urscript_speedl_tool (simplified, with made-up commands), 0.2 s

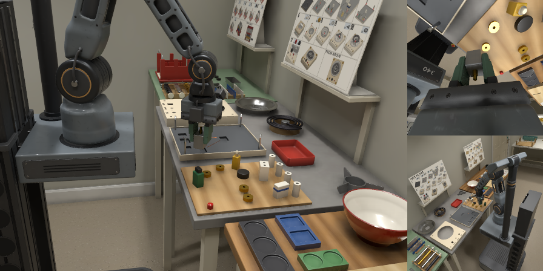R 10 388 894, 1 100 -1, 94 -1 -34, 28. Base. Camera 501, 2 40 92, 100 -5 0

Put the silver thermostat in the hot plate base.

speedl(in_tool([0.178, -0.111, 0.002, 0.03, -0.01, -0.71]), a=5)
rq_move(255)
set_base([0.000, 0.000, 0.00])
